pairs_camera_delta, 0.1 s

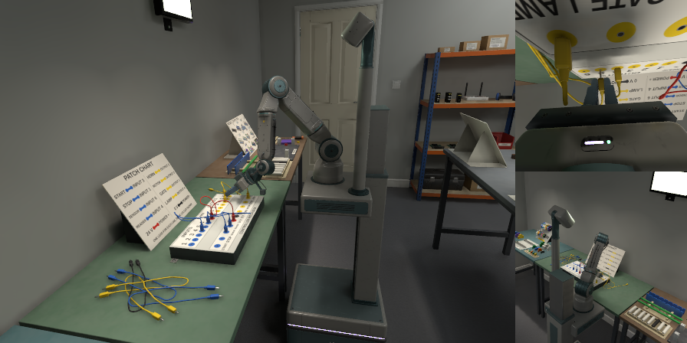R -136 100 1449, -76 53 37, -23 32 -92, 11. Base. Camera 639, -5 -95 -32

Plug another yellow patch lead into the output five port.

position x=+0 y=+3 z=+1 rotation rx=+0.0 ry=-0.1 rz=+0.1 grip=-11 | base forward=+0 left=+0 turn_left=+0.0
